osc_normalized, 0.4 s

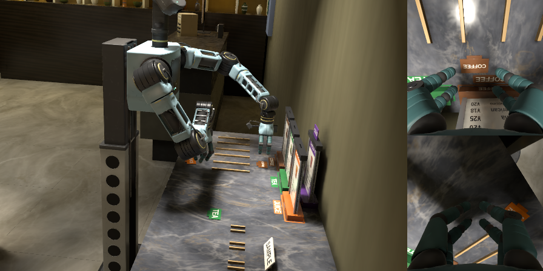R 230 79 66, 0 0 -100, -74 68 0, 14, tips 18 -15 131, 19 15 131, -19 15 131, -19 -15 132. L 504 220 74, 0 -1 -100, 2 100 -1, 63, tips 18 40 124, 19 -40 123, -19 -40 124, -19 40 124. Base. Camera 396 -1622 782, -9 94 -34, 99 11 5

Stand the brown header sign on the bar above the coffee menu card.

[0.000, 0.000, 0.000, 0.000, 0.000, 0.000, 0.75, 0.000, 0.000, 0.000, 0.000, 0.000, 0.000, 0.000, 0.000, 0.000, 0.000, 0.000, 0.000, -0.001, 0.004, -0.007, 0.005, 0.012, 0.012, -0.15, 0.000, 0.000, 0.000, 0.000, 0.000, 0.000, 0.000, 0.000, 0.000, 0.000, 0.000, 0.000, 0.000, 0.000, 0.000]
